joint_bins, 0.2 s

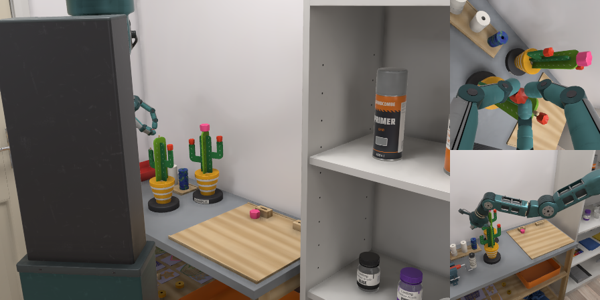R joints -19 50 52 -9 -68 122, 713 101 273, 35 -59 -73, -50 -78 39, 13, tips 0 -16 152, 7 4 149, -17 10 152. Torso joints 804. Base. Camera -955 -389 724, 94 14 -30, 13 -99 -3

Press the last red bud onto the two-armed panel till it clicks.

125 133 98 119 150 143 0 128 128 128 128 128 128 128 128 128 128 128 128 128
